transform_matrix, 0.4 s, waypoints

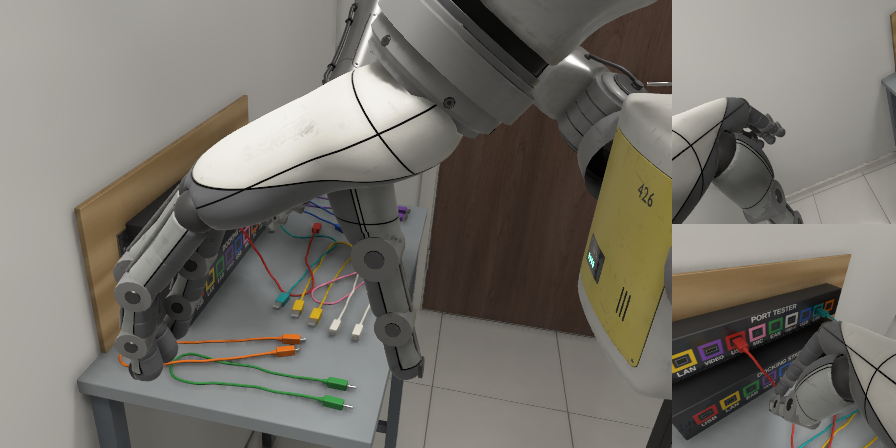R 585 -200 148, 48 21 -85, 45 -89 3, 0, tips 17 41 134, 17 60 136, 7 47 80, -11 44 71. L 463 403 396, 0 0 -100, -100 0 0, 104, tips 9 10 133, 25 -112 135, 6 -113 135, -11 -113 131. Base. Camera 423 642 585, 6 -89 -46, -100 -9 4
right matrix: 0.752 0.452 0.480 0.585 0.401 -0.891 0.212 -0.200 0.523 0.033 -0.852 0.148; gripper: 0.000; thumb: 0.017 0.041 0.134; index: 0.017 0.060 0.136; middle: 0.007 0.047 0.080; ring: -0.011 0.044 0.071
left matrix: 0.000 -1.000 -0.002 0.463 -1.000 0.000 -0.001 0.403 0.001 0.002 -1.000 0.396; gripper: 0.104; thumb: 0.009 0.010 0.133; index: 0.025 -0.112 0.135; middle: 0.006 -0.113 0.135; ring: -0.011 -0.113 0.131
base: 0.000 0.000 0.000

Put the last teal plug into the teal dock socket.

right matrix: 0.469 0.821 0.326 0.519 0.688 -0.571 0.449 -0.188 0.554 0.013 -0.832 0.105; index: 0.017 0.061 0.136
left matrix: 0.000 -1.000 -0.002 0.463 -1.000 0.000 0.000 0.403 0.000 0.002 -1.000 0.396
